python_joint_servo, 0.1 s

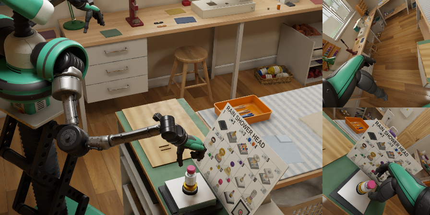R joints -46 34 80 95 74 -76 -31, 123 -703 200, -1 1 -100, 93 -38 -1, 57, tips 15 11 125, 24 83 125, 6 83 125, -10 40 65, -21 40 59. L joints 77 36 -53 117 54 -108 62, 453 88 404, 0 0 -100, -100 0 0, 96, tips 15 12 123, 21 -106 124, 4 -106 125, -13 -107 122, -28 -104 102. Torso joints 390. Base. Camera -844 -1313 1189, 66 50 -56, 61 -80 0
right.servo_j([-0.803, 0.590, 1.398, 1.652, 1.295, -1.324, -0.542])
right.gripper.move(0.057)
right.move_thumb(0.015, 0.011, 0.125)
right.move_index(0.024, 0.083, 0.125)
right.move_middle(0.006, 0.083, 0.125)
right.move_ring(-0.010, 0.040, 0.065)
right.move_little(-0.021, 0.040, 0.059)
left.servo_j([1.336, 0.620, -0.918, 2.039, 0.946, -1.882, 1.077])
left.gripper.move(0.096)
left.move_thumb(0.015, 0.012, 0.123)
left.move_index(0.021, -0.106, 0.124)
left.move_middle(0.004, -0.106, 0.125)
left.move_ring(-0.013, -0.107, 0.122)
left.move_little(-0.028, -0.104, 0.102)
torso.move(0.390)
base.move(0.000, 0.000, 0.000)

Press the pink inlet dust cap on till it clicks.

right.servo_j([-0.843, 0.512, 1.474, 1.838, 1.309, -1.401, -0.452])
right.gripper.move(0.070)
right.move_thumb(0.015, 0.005, 0.124)
right.move_index(0.024, 0.089, 0.125)
right.move_middle(0.006, 0.090, 0.125)
right.move_ring(-0.010, 0.040, 0.066)
right.move_little(-0.021, 0.039, 0.059)
left.servo_j([1.336, 0.622, -0.917, 2.041, 0.947, -1.882, 1.077])
